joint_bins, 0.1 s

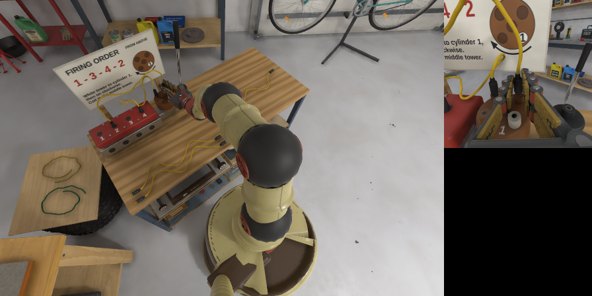R joints 15 19 83 46 152 55 14, 828 -99 185, 98 14 -11, 14 -99 1, 15. Torso joints 267. Base. Camera 30 150 960, 37 -30 -88, -62 -79 0

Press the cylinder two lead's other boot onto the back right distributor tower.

128 130 128 127 128 129 128 1 128 128 128 128
